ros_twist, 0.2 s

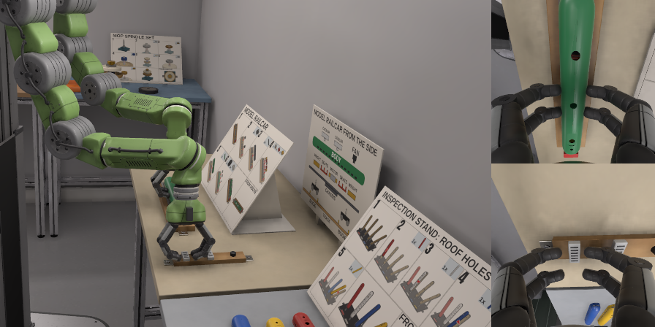R 510 -376 16, 8 -26 -96, 96 27 1, 29, tips 18 -22 131, 18 23 131, -18 21 130, -18 -21 130. L 443 -47 36, 2 -1 -100, 96 27 2, 31, tips 18 24 128, 18 -23 127, -18 -23 128, -18 23 128. Base. Camera 588 -1543 681, 3 94 -33, 100 0 9

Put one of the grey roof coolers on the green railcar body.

right_twist: {linear: {x: 0.005, y: -0.002, z: -0.004}, angular: {x: 0.00, y: 0.00, z: 0.00}}
right_gripper: {position: 0.027}
right_thumb: {thumb_x: 0.000, thumb_y: 0.000, thumb_z: 0.000}
right_index: {index_x: 0.000, index_y: -0.005, index_z: 0.001}
right_middle: {middle_x: 0.000, middle_y: 0.000, middle_z: 0.000}
right_ring: {ring_x: 0.000, ring_y: 0.000, ring_z: 0.000}
left_twist: {linear: {x: 0.005, y: -0.001, z: 0.042}, angular: {x: 0.00, y: 0.00, z: 0.00}}
left_gripper: {position: 0.015}
left_thumb: {thumb_x: 0.002, thumb_y: -0.004, thumb_z: -0.005}
left_index: {index_x: 0.000, index_y: 0.008, index_z: -0.008}
left_middle: {middle_x: 0.000, middle_y: 0.005, middle_z: -0.003}
left_ring: {ring_x: 0.000, ring_y: -0.009, ring_z: -0.005}
cmd_vel: {linear: {x: 0.000, y: 0.000}, angular: {z: 0.00}}
